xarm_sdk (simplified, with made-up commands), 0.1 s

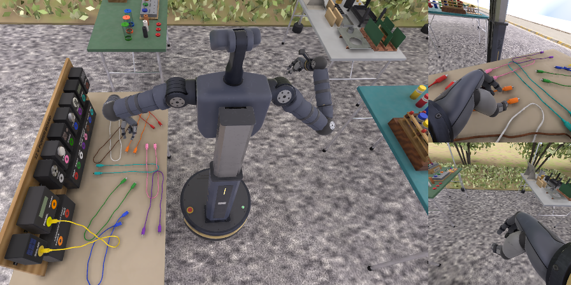R 407 -398 1117, 19 50 -85, 94 -34 0, 13, tips 15 27 124, 16 67 126, 6 43 74, -10 40 66, -22 39 60. L 166 531 839, -69 16 -71, 23 97 -1, 14, tips 15 -26 124, 15 -67 126, 7 -43 74, -10 -40 66, -21 -39 60. Base. Camera -716 177 2057, 56 -9 -82, -8 -100 6
right.set_servo_cartesian([406.8, -397.5, 1116.9, 179.7, -32.0, 70.0])
right.set_gripper_position(116)
right.move_thumb(15.1, 27.2, 123.9)
right.move_index(15.6, 67.4, 125.8)
right.move_middle(6.1, 43.2, 74.4)
right.move_ring(-10.1, 40.0, 66.4)
right.move_little(-21.7, 39.3, 60.1)
left.set_servo_cartesian([165.8, 530.7, 839.4, -179.2, -45.1, 166.2])
left.set_gripper_position(123)
left.move_thumb(15.2, -26.4, 124.1)
left.move_index(15.3, -67.2, 125.8)
left.move_middle(6.6, -43.4, 74.5)
left.move_ring(-9.8, -40.2, 66.1)
left.move_little(-21.1, -38.7, 59.8)
base.move(0.0, 0.0, 0.0)

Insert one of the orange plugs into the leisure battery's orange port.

right.set_servo_cartesian([407.0, -397.7, 1116.8, 179.8, -32.0, 70.0])
right.set_gripper_position(115)
right.move_thumb(15.2, 27.1, 123.9)
right.move_index(15.6, 67.1, 125.0)
right.move_middle(6.0, 43.2, 74.5)
right.move_ring(-10.2, 40.1, 66.2)
right.move_little(-21.4, 39.3, 60.1)
left.set_servo_cartesian([159.5, 533.0, 828.3, -180.0, -45.1, 166.3])
left.set_gripper_position(121)
left.move_thumb(15.2, -26.6, 124.1)
left.move_index(15.1, -67.0, 125.8)
left.move_middle(6.5, -43.5, 74.6)
left.move_ring(-9.8, -40.2, 65.8)
left.move_little(-20.9, -38.7, 59.8)
